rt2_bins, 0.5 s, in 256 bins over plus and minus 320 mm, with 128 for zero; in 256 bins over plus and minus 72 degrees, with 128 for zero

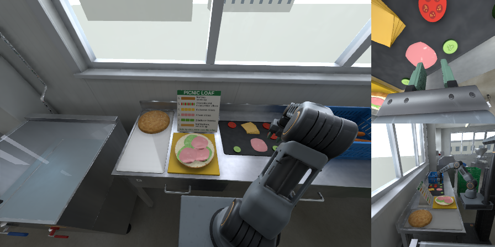R 470 -306 93, 1 0 -100, -51 -86 -1, 35. Base. Camera 20 170 648, 70 3 -72, 4 -100 0

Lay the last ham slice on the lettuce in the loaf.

0 126 128 128 128 129 119 161 128 128 128
